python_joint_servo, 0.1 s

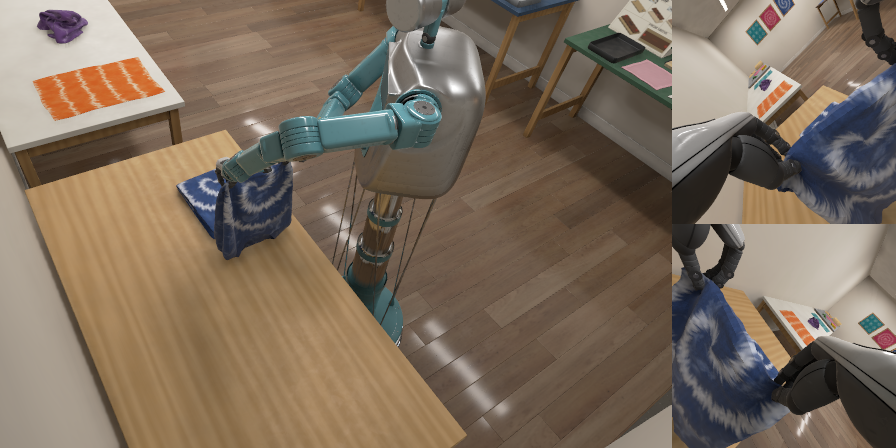R joints 36 -2 -77 92 -9 -113 98, 378 19 358, 10 -6 -99, 86 -50 11, 1, tips 14 41 123, 20 56 125, 3 57 125. L joints 95 27 -145 78 34 8 68, 530 160 357, 7 -8 -99, -64 76 -10, 0, tips 22 -42 123, 23 -58 125, 3 -54 124. Torso joints 646. Base. Camera 229 1286 1504, -3 -67 -75, -99 -8 12
right.servo_j([0.634, -0.033, -1.337, 1.613, -0.151, -1.976, 1.706])
right.gripper.move(0.001)
right.move_thumb(0.014, 0.041, 0.123)
right.move_index(0.020, 0.056, 0.125)
right.move_middle(0.003, 0.057, 0.125)
left.servo_j([1.653, 0.474, -2.523, 1.362, 0.601, 0.135, 1.189])
left.gripper.move(0.000)
left.move_thumb(0.022, -0.042, 0.123)
left.move_index(0.023, -0.058, 0.125)
left.move_middle(0.003, -0.054, 0.124)
torso.move(0.646)
base.move(0.000, 0.000, 0.000)

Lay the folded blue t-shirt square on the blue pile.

right.servo_j([0.646, -0.031, -1.342, 1.625, -0.134, -1.989, 1.712])
right.gripper.move(0.000)
right.move_thumb(0.020, 0.071, 0.108)
right.move_index(0.020, 0.034, 0.114)
right.move_middle(0.004, 0.046, 0.119)
left.servo_j([1.667, 0.479, -2.523, 1.374, 0.570, 0.131, 1.223])
left.move_thumb(0.020, -0.070, 0.108)
left.move_index(0.019, -0.035, 0.114)
left.move_middle(0.004, -0.046, 0.120)
torso.move(0.621)
